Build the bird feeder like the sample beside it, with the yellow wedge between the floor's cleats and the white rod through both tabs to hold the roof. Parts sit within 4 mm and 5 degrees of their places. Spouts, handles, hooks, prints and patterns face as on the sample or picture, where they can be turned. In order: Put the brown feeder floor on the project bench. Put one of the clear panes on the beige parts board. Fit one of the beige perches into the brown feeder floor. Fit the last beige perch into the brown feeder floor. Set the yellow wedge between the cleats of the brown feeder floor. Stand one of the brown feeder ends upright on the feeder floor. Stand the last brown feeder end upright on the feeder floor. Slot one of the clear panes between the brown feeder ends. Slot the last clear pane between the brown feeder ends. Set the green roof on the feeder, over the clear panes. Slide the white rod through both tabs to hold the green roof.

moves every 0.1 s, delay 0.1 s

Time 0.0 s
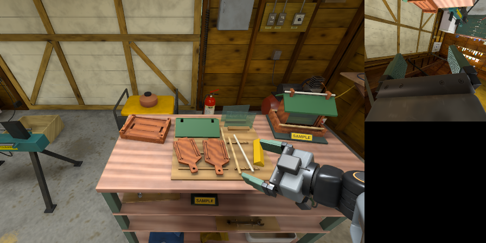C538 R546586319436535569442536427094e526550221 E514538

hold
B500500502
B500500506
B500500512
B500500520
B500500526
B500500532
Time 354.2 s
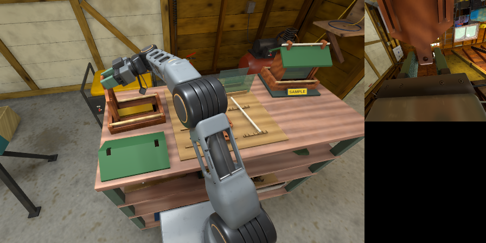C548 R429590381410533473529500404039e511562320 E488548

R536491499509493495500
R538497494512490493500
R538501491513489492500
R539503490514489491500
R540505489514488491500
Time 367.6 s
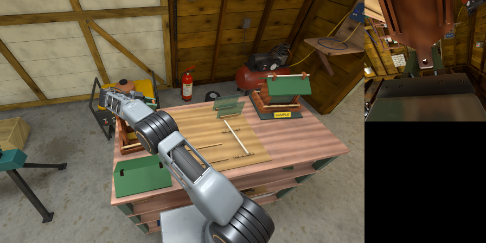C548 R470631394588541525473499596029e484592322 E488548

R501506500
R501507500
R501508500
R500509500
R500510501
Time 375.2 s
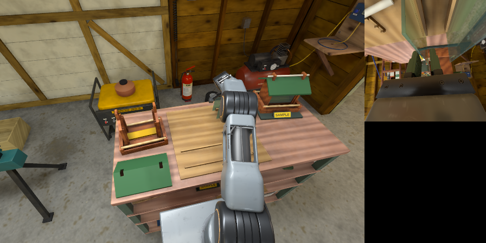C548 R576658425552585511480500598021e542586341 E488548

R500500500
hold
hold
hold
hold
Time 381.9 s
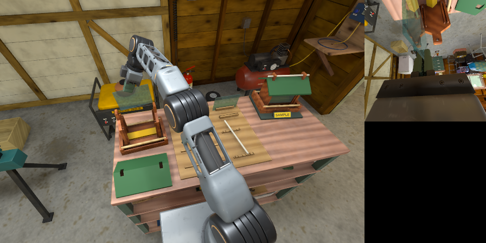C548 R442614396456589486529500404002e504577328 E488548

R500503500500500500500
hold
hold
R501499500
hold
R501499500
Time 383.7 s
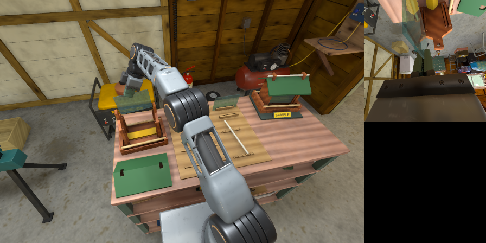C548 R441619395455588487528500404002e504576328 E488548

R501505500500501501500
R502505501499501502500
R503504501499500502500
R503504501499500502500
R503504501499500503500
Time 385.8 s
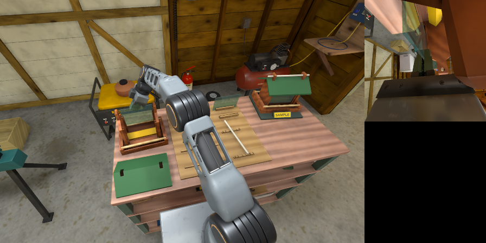C548 R442641396450585485528500404002e505579330 E488548

R500517500
R500512500
R500509500
hold
R501501500
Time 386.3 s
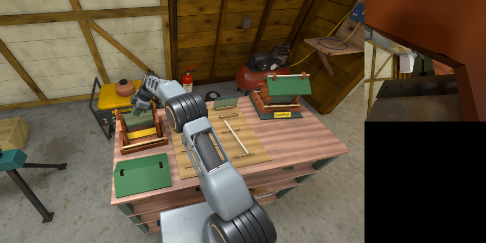C548 R442649396450585485528499404002e504582331 E488548

hold
hold
R500499500500500500511
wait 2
R500500500
hold
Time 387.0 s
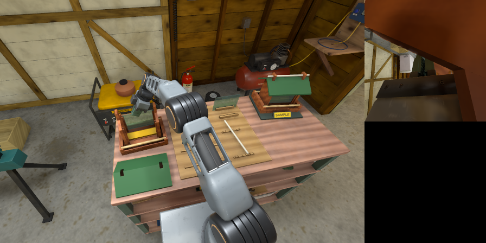C548 R442649396450585485528500404009e504582332 E488548

hold
hold
hold
hold
hold
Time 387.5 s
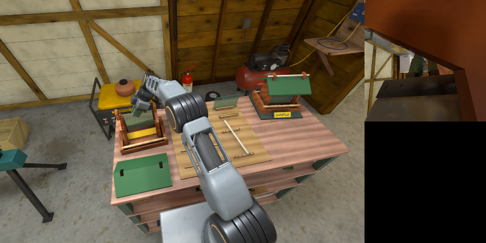C548 R442649396450585485528500404013e504582332 E488548

R502494500
R504486501500500500509
R507476505501500499500
R512471509501500497500
R524472517502501492500
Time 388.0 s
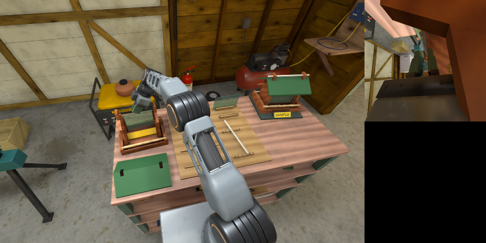C548 R445642397451586486528500404013e505580331 E488548

R537477524504502486500
R547485524505502484500
R553491521505501483500
R557497517505501483500
R557501516505501484500
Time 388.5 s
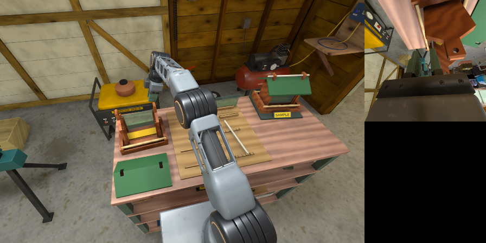C548 R467633408474596494525500403022e510580333 E488548

R558504515505502484500
R558505515505502484500
R558506515505501484500
R557507515505501484500
R557508516505501484500
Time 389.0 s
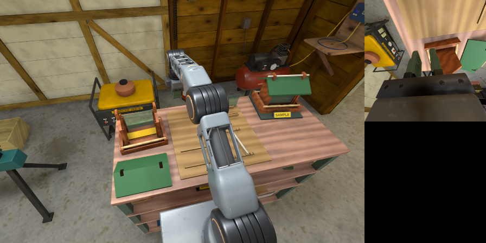C548 R497635416502600503523502403022e518577334 E488548

R557507516505501484500
R557508516505501484500
R557508516505502484500
R556507515505502484500
R556506515505501485500
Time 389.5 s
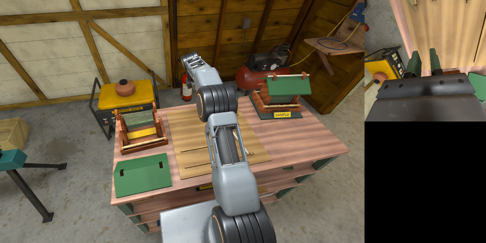C548 R527639424530595511520504402022e524579336 E488548

R557507515504501486500
R556507515504501488500
R554509515
R552510514501500497500
R548513513
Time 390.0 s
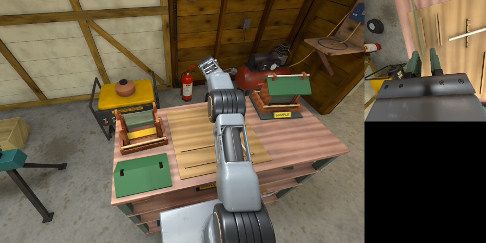C548 R557642432547587515520506402022e533585340 E488548

R540514511
R525514507
R512512504
R503507502
hold
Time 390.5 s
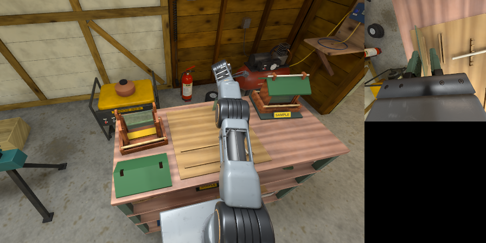C548 R571649436548586515520506402022e541598344 E488548

hold
hold
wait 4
B503500500
B508500500
B512500500
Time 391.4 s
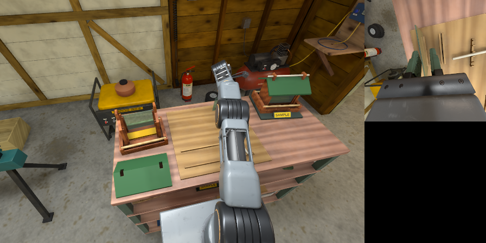C548 R571649436548586515520506402022e541598345 E488548

B509500500
R500500500
hold
hold
hold
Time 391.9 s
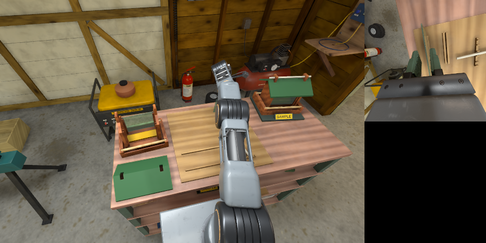C548 R571649436548586515520506402022e541598345 E488548

hold
hold
R501505500500500498500
R501510501501500497500
R502515501501500497500
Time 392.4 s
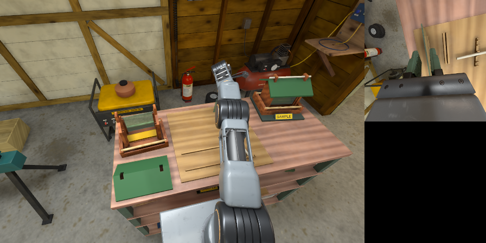C548 R571649436549586515520506402022e541598345 E488548

R503516502501500498500
R504515501
R503512501
hold
R500502500
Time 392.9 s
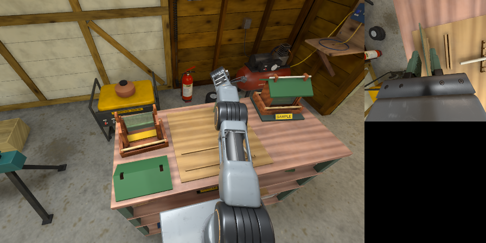C548 R573657437552584516520507402022e541602345 E488548

hold
R500500500500500500478
R500500500
hold
hold
hold
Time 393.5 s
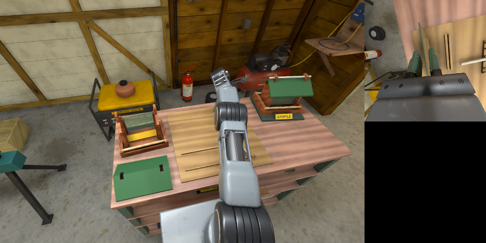C548 R573657437552584516520507402014e541602345 E488548

hold
hold
hold
R500498500
R500495500
R500489500
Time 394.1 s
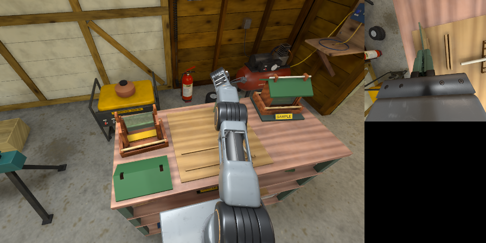C548 R573657437552584516520507402002e541602345 E488548

R500483500
R500482500
R500486500
R500493500
R500497500
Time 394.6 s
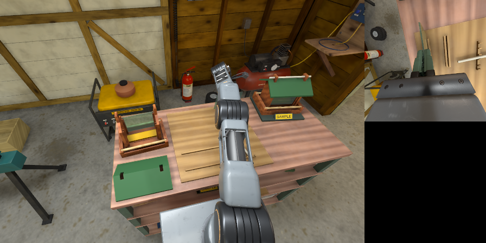C548 R573650437552584516520507402002e541599345 E488548

hold
hold
hold
R499493500500499500500
R497486499500497500500
R492478497500492499500
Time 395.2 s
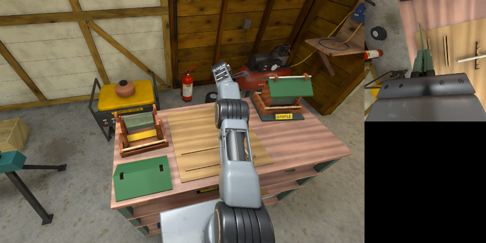C548 R573648437551584517521507402002e541598344 E488548

R487474494500487499500
R483472492499483499500
R482473492499481500500
R481475492499480500500
R479474492499480500500
